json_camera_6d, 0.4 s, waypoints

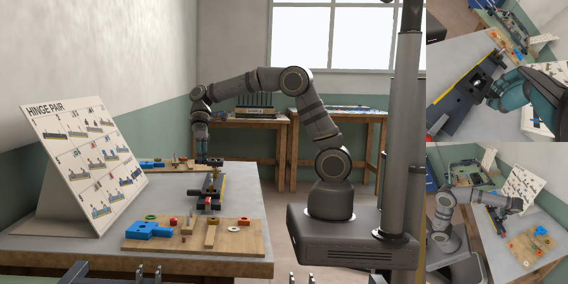R -31 55 1201, 1 99 15, -9 15 -98, 13, tips 13 27 104, 20 52 105, 6 52 105. Base. Camera 327, 2 -99 -17
{"arm": {"position": [-0.031, 0.055, 1.201], "rotation": [0.996, 0.000, -0.088, -0.087, 0.152, -0.985], "gripper": 0.013, "thumb": [0.013, 0.027, 0.104], "index": [0.020, 0.052, 0.105], "middle": [0.006, 0.052, 0.105]}, "base": [0.000, 0.000, 0.000]}

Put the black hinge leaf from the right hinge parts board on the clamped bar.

{"arm": {"position": [-0.032, 0.067, 1.203], "rotation": [0.997, 0.009, -0.077, -0.078, 0.154, -0.985], "gripper": 0.001, "thumb": [0.015, 0.046, 0.097], "index": [0.019, 0.042, 0.102], "middle": [0.005, 0.043, 0.101]}, "base": [0.000, 0.000, 0.000]}
